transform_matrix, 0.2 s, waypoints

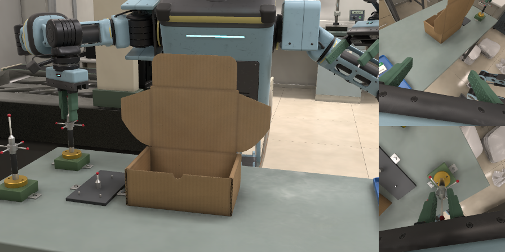R 460 -342 139, 0 0 -100, -49 -87 0, 22. L 356 346 288, 45 -64 -63, -86 -50 -10, 110. Base. Camera 1568 142 452, -95 -15 -28, -16 99 1
right matrix: 0.870 -0.494 0.004 0.460 -0.494 -0.870 -0.001 -0.342 0.004 -0.001 -1.000 0.139; gripper: 0.022
left matrix: 0.252 -0.859 0.446 0.356 -0.585 -0.502 -0.637 0.346 0.771 -0.100 -0.629 0.288; gripper: 0.110
base: 0.000 0.000 0.000

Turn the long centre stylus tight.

right matrix: 0.999 -0.045 0.004 0.459 -0.045 -0.999 0.001 -0.341 0.004 -0.001 -1.000 0.138
